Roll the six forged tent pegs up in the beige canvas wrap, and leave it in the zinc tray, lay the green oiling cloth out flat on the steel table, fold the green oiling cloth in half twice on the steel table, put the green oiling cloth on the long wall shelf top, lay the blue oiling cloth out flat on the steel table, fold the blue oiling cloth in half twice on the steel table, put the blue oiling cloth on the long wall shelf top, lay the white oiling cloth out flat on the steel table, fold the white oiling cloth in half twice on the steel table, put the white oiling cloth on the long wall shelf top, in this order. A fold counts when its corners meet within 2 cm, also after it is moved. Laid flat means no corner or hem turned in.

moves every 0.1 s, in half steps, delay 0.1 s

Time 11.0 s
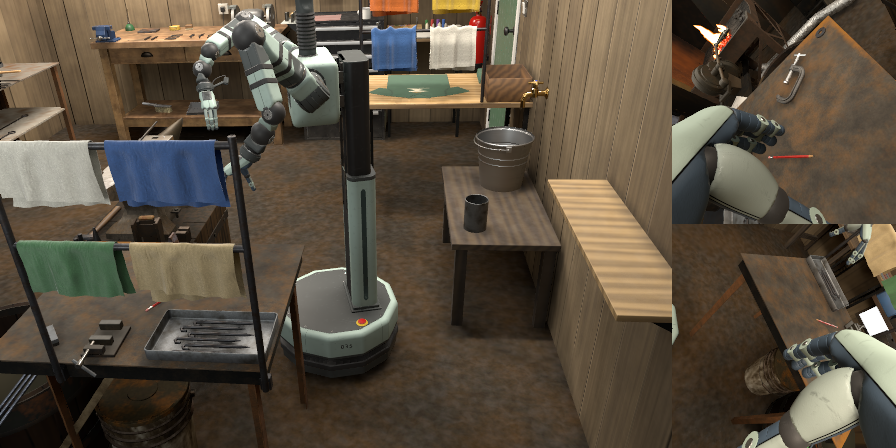C528 R375672781498600508524508403081t513490603i518589604m503590605r489590602e405594853 L416683651499600501599501516081t513510603i518411604m503411605r489410602e436575672

R495512498506494510500
R487520498512490516500
R480528497517486525500
R473532497522482531500
R467534498525476536500
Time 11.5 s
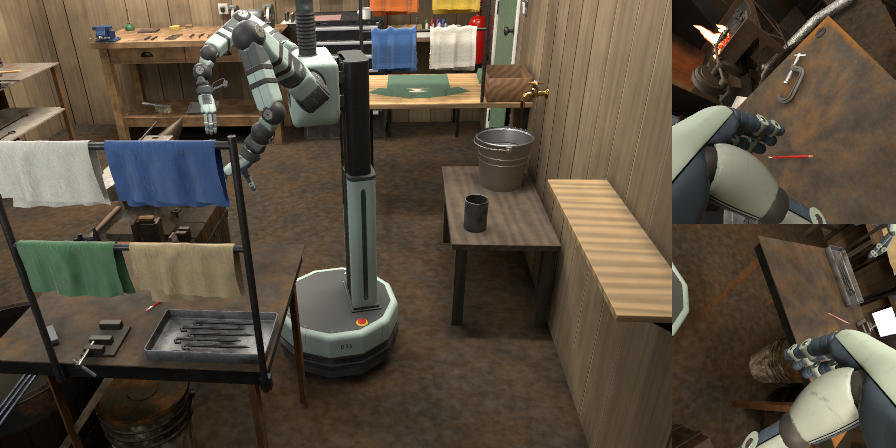C528 R371677781482597517530522407081t513490603i518589604m503590605r489590602e402591845 L416683651499600501599500516081t513510603i518411604m503411605r489410602e436575672

R460534502531470542500
R454530503537464548500e485470412
R449522504539458553500e490470402
R440516511546454557500e493480398
R424514536559458559500e488498397
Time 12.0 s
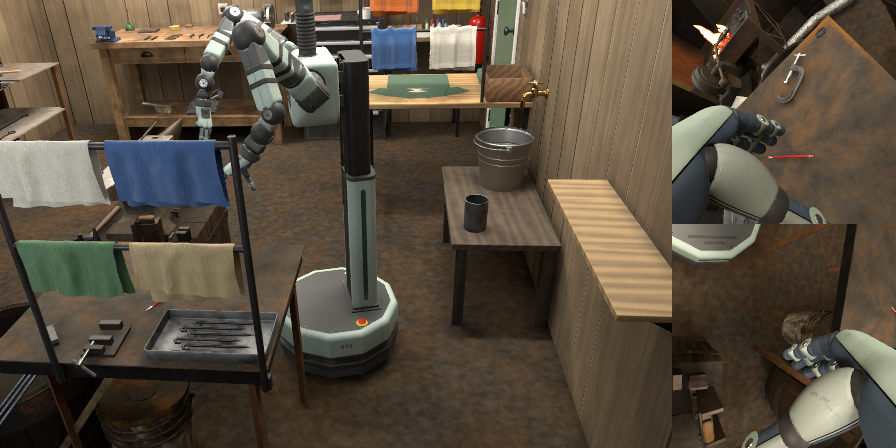C528 R358684782442575532538559429081t513490603i518589604m503590605r489590602e399585827 L416683651499600501599500516081t513510603i518411604m503411605r489410602e436575672

R409508563568466563500e481520401
R405492568573466564500e480536408
R412470552577462562500e483544413
R426450524576456561500e488548417
R443440493574452557500e493546423
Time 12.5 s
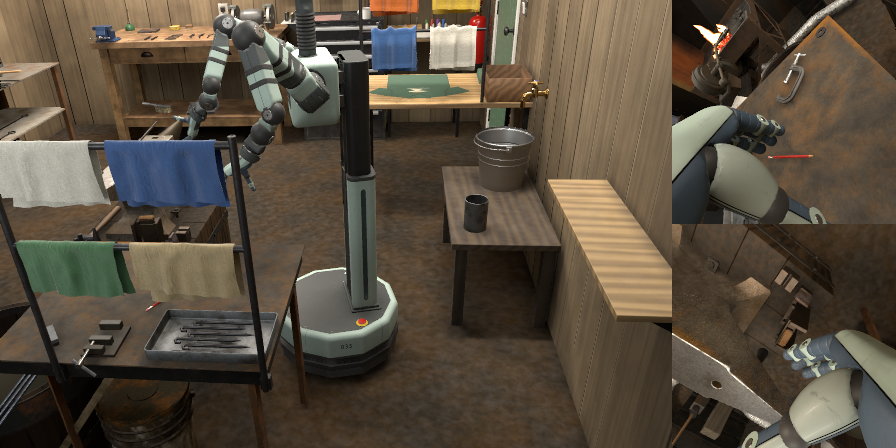C528 R332679795404501526501600500081t513490603i518589604m503590605r489590602e394592798 L416683651499600501599500516081t513510603i518411604m503411605r489410602e436575672

R460440465571450552500e499550425
R475446443565452546500e503548432
R489454432558454541500e503546445
R502464430549458534500e507540452
R510474437539464528500e508532461
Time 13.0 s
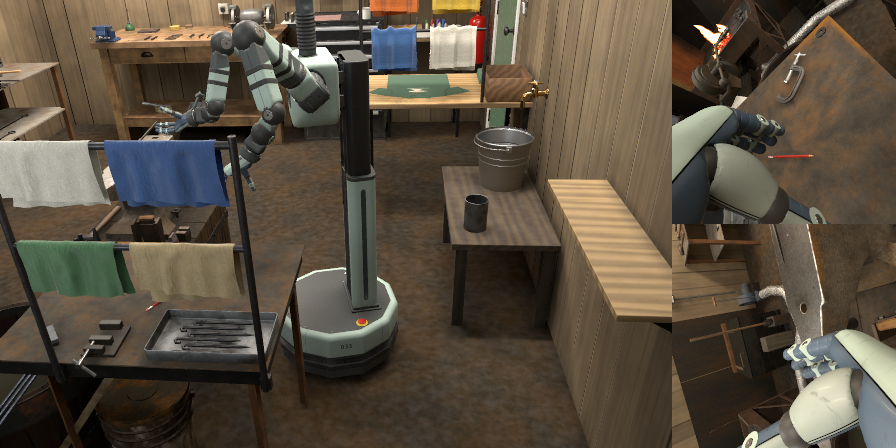C528 R324664781411462475455578543081t513490603i518589604m503590605r489590602e395602784 L416683651499600501599500516081t513510603i518411604m503411605r489410602e436575672

R513482446531472522500e507526471
R512490464520480514500e504518482
R508496482511490507500
R504498495504496502500
hold
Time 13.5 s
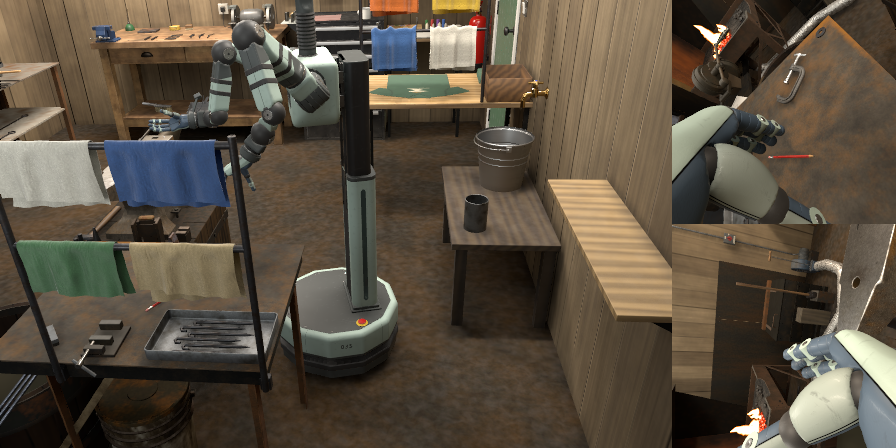C528 R327660767427458446432556547081t513490603i518589604m503590605r489590602e396607777 L416683651499600501599501516081t513510603i518411604m503411605r489410602e436575672

hold
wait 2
R503498505
R504500507
hold
hold
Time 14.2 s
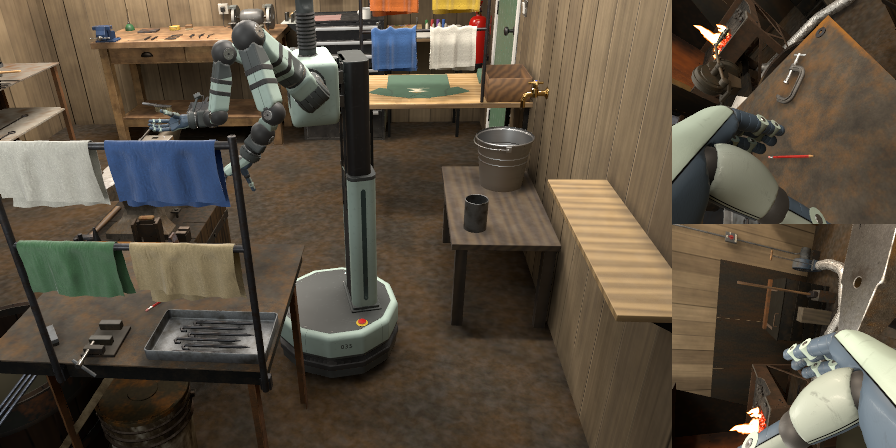C528 R327660768427458446432557547081t513490603i518589604m503590605r489590602e396607777 L416683651499600501599500516081t513510603i518411604m503411605r489410602e436575671

hold
R504500507496502500500 L500500504
R504504511492502498500 L498502508503500501500
R504510519484504493500 L492504514506498503500
R504514528476506490500 L488506519507498505500r500501500
R505520534471508489500 L485508522510498506500
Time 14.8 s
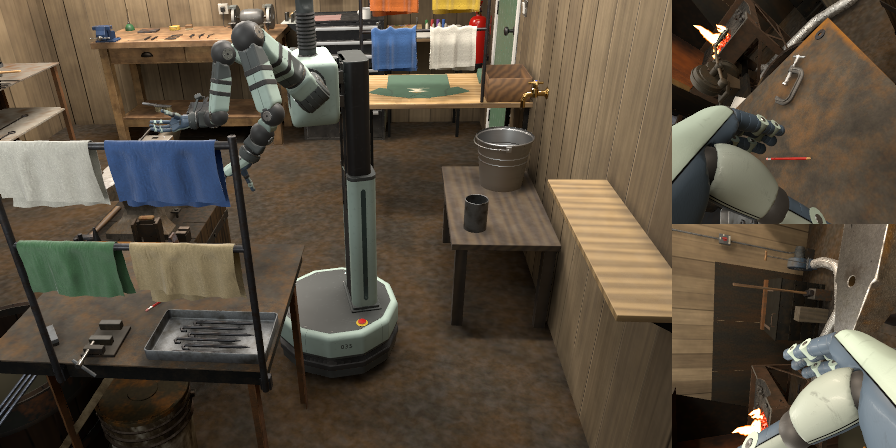C528 R327662771425456451435563543081t513490603i518589604m503590605r489590602e394608780 L415684652498600504599501517081t513510603i518411604m503411605r489410602e435576670

R505524536468508488500t500501500r500499500e484504532 L484508525511498507500t500499500
R505522534465508487500i500499500m500499500e484500537 L483508526512498509500i500501500m500501500
R507522533464510486500 L483508526511498507500m500501500
R507522528464510486500 L482506524511498507500
R508522526465510487500t500501500i500499500m500498500r500499500 L482506524513498507500t500499500i500501500m500502500r500501500
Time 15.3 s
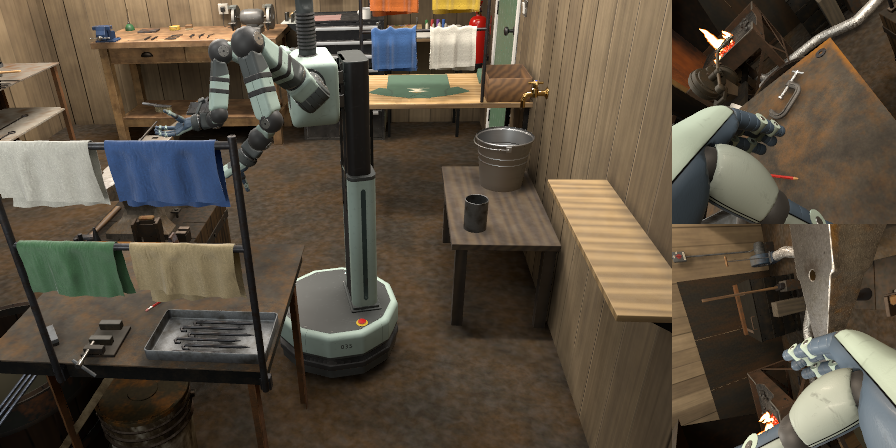C528 R327668780416453472447581526081t513491603i518588604m503589605r489589602e391607788 L410687659492599514598506519081t513509603i518412604m503411605r489411602e435579666

R507522524465510487500t500500501i500500501m500499500r500499500 L481506522513496507500t500500501i500500501m500501500
R507524521465510487500t500501501i500499501m500499500r500499500 L481504522511496507500t500499501i500501501m500501500r500501500
R506524519465510490500t500500501i500501500r500501500 L481504522511496507500t500500501i500499500
R508526518465510490500i500499500r500501500e490504531 L481504522513498507500i500500501
R510524517465510490500i500499500e492498534 L480504521513498507500
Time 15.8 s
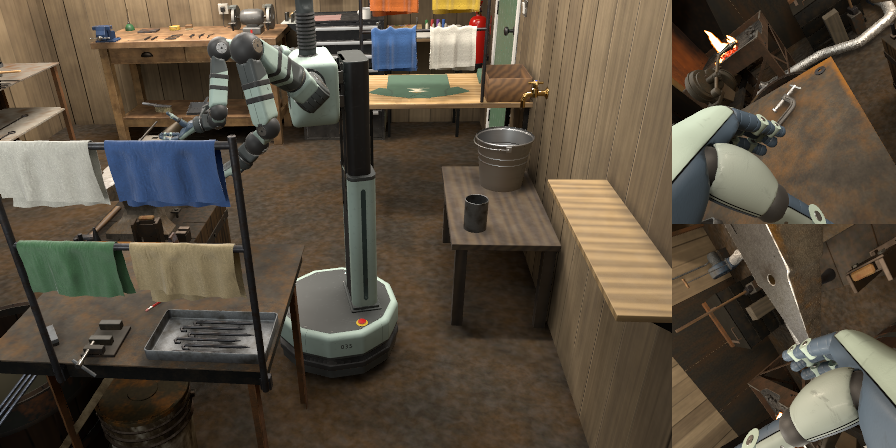C528 R328674785410457492456590504081t513491604i518588605m503588605r490588602e389607794 L404688664486596524597509522081t513509604i518412605m503412605r490412602e435582664

R511524515464510488500r500499500 L480502521513496507500
R510524513465510490500i500501500 L480502521511496507500
R509522508465510490500 L480502521511496507500
R510522506465510490500 L481500520513496507500i500499500
R509520504465510490500t500501500i500499500m500499500 L481498520513496507500t500499500
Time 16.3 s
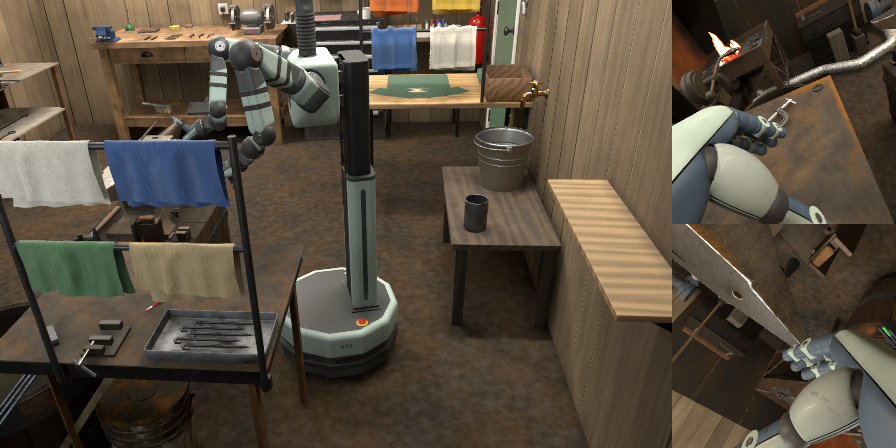C528 R329681789407468516465590475081t513491604i518588605m503588605r490588602e387608803 L397689670479591535596512527081t513509604i518414605m503413605r490412602e434587660

R510520501465510490500 L480498521511496507500
R510518501466510492500i500499500r500499500e495506528 L480498521511494507500m500501500r500501500
R512520500464512493500 L481496520513496507500
R512520500463512491500 L481496520513496507500i500501500
R512516500465510490500 L481496520513496507500
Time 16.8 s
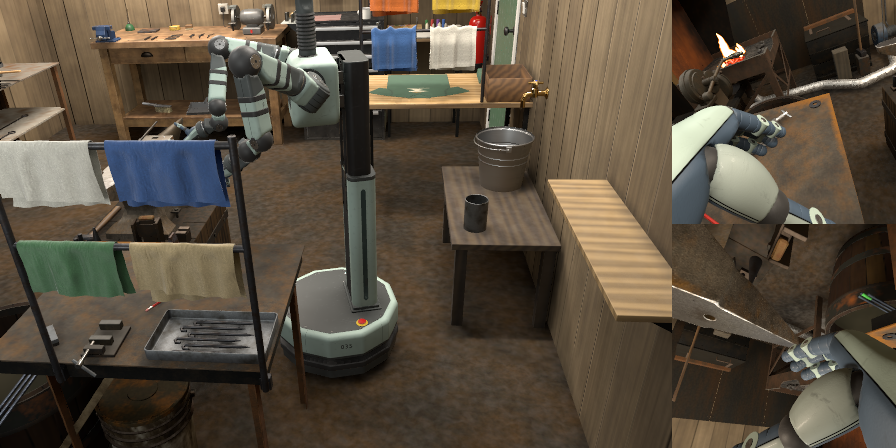C528 R331688790407483534467580449081t513492604i518586605m503587605r490587602e386609810 L392689675472585545594514532081t513508604i518413605m503413605r490413602e433591658

R511514499466510492500m500499500 L480496518510496506500m500501500
R511514499464512493500 L482494517510496506500
R510512497464512493500t500501500r500499500 L480494518513494507500t500499500r500501500
R509512495466512492500 L479494516513494507500
R508512491464510493500i500499500m500499500e499506523 L481492515513496507500i500501500
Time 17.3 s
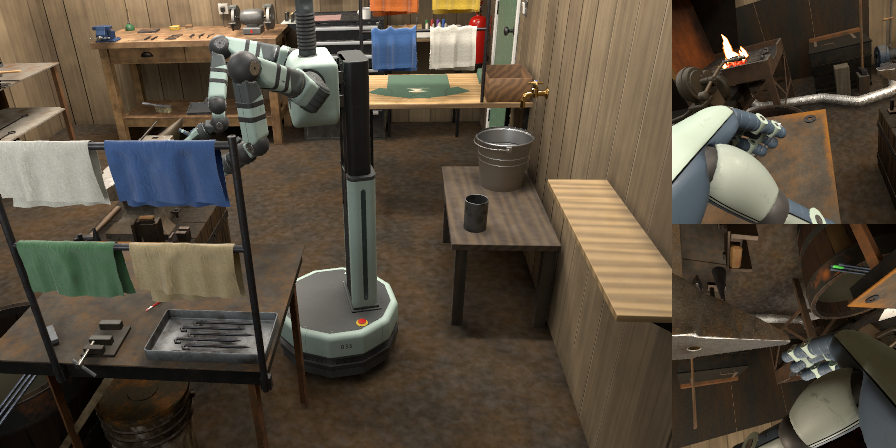C528 R333692790410501545466564431081t513493604i518586605m503586605r490587602e386609815 L386688680466578552592515537081t513507604i518414605m503414605r490413602e433593656

R509510488464510493500 L482492517511496507500
R511508487464512493500 L482490517510496506500m500501500
R510506485464512493500 L481490515512496505500
R507504484464510493500r500499500 L481490515513496507500r500501500
R506500483464510493500 L481490515513494507500
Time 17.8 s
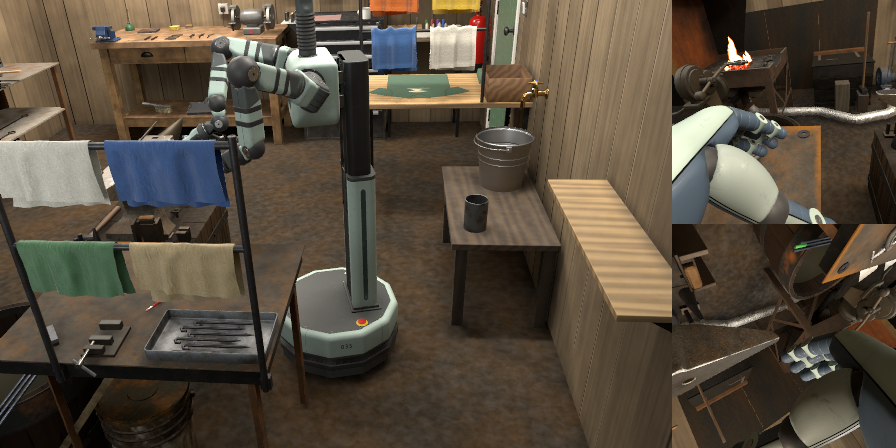C528 R336696786417525550461538416080t513493604i518585605m503585605r490586602e386611822 L380685684459569560589515543079t513507604i518415605m503415605r490414602e432597655

R506498483464512493500t500501500i500499500m500499500 L480488514510494506500t500499500m500501500
R508498482464512493500 L480488514510496506500
R506496483465510495500e501510522 L481488515513496507500i500501500
R506496478465510495500 L481486515513496507500
R506496478464510493500m500499500r500499500 L483486514512496505500r500501500
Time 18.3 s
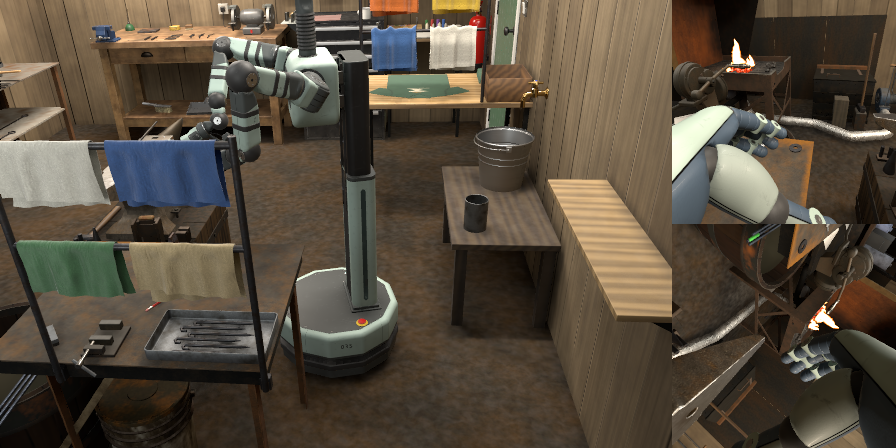C528 R337696781423544546455514412078t513494604i518584605m503585605r490585602e387613827 L374683687454561564586515548078t513506604i518416605m503416605r490415602e431599654

R505496476464510493500 L482486513510496506500
R504494475465510495500t500501500i500499500 L480486514511496507500t500499500m500501500
R504494475464510493500 L481486515513496507500
R504492475462510494500r500499500 L483484514512496505500i500501500r500501500
R503486473462508494500 L483482514512496505500
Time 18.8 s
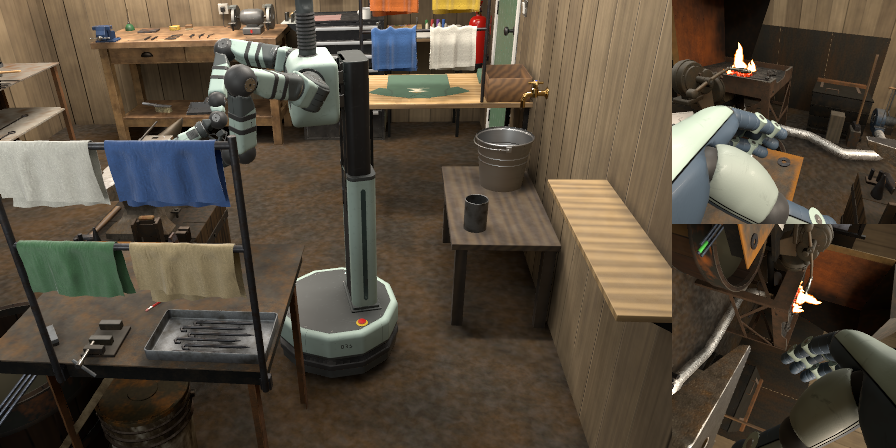C528 R338696773431564534446485417076t513495604i518583605m503584605r490584602e387616831 L368679691448550569584513553076t513505604i518416605m503416605r490416602e429602654

R503484473467508494500e502510512 L483484514512496505500
R502488483479504496500e500512509 L490490510
hold
hold
hold
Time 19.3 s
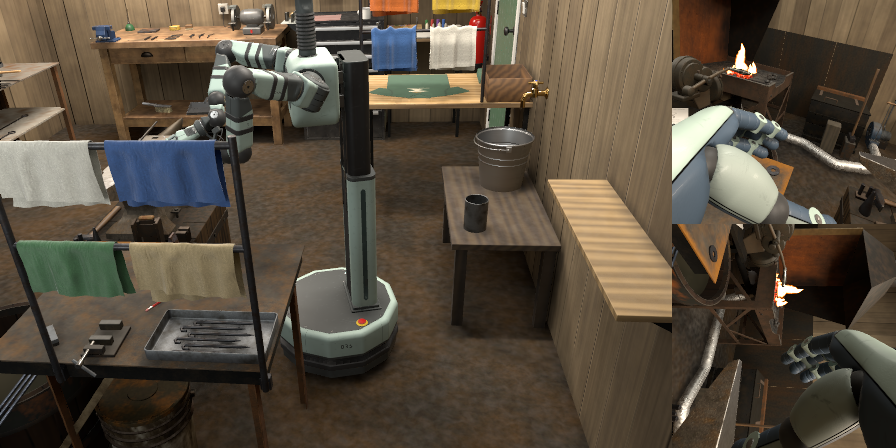C528 R338694768435573523441471424076t513495604i518583605m503584605r490584602e387617833 L365676694445544571582512556075t513505604i518417605m503416605r490416602e429602655

hold
hold
hold
R502500499 L504498502
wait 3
R503490489485504497500m500499500 L495492507505498504500m500501500
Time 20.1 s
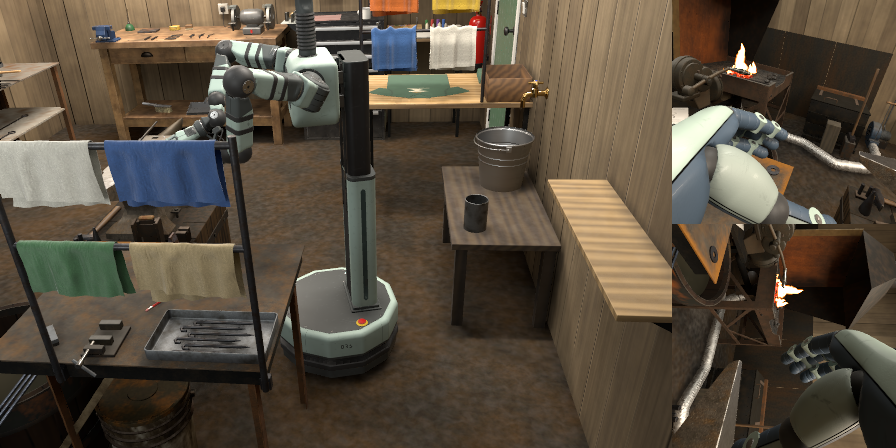C528 R338694768435572523442471424076t513495604i518583605m503584605r490584602e387617833 L365676694445544571582512556075t513505604i518417605m503416605r490416602e429602655

R503482477469508494500t500501500i500499500r500499500 L486484512510498506500t500499500r500501500
R502480471462510494500 L483482514512498505500
R502478471462508494500m500499500 L482482517512496505500i500501500m500501500
R504478470464508493500 L482484517515496506500
R504476470463506491500m500499500e501520511 L484484516515498506500
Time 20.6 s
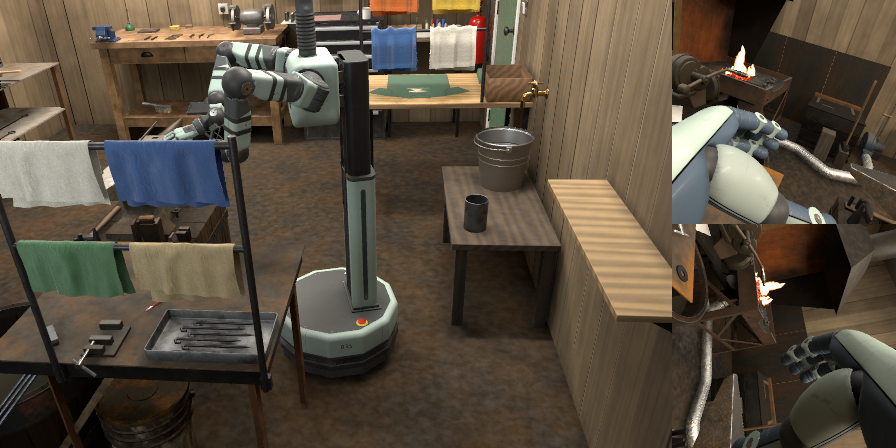C528 R339690761440579505435455439073t513496604i518582605m503583605r490583602e387620834 L361672697442535573580510559073t513504604i518418605m503418605r490417602e427604656

R505476472463506491500 L485482513512498505500
R503474473464508493500r500499500 L484482516512496505500m500501500r500501500
R503474473464508493500 L484484516512496505500
R502474476461506492500t499501500i500499500m500499500 L486484515514498504500t499499500
R502476478463506491500 L486484512514498504500
